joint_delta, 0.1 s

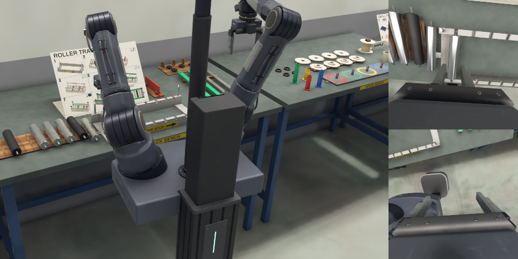R joints 14 -13 4 94 -19 95 -12, 294 -363 401, 0 0 -100, 0 -100 0, 110. L joints -20 45 -12 84 -13 56 26, 532 121 139, 0 0 -100, 11 -99 0, 33. Torso joints 581. Base. Camera -1126 573 981, 77 -40 -49, -43 -90 6

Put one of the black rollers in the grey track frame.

L549485496488498509449510
